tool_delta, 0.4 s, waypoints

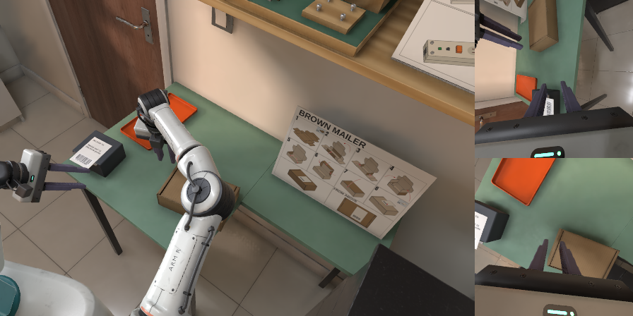R -145 813 621, 3 99 14, 98 0 -19, 30. L -382 829 539, 57 68 45, -22 66 -72, 36. Base. Camera 955, 7 79 61, 100 -9 0

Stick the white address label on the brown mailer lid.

R503513501500500502500 L490499500505506504493
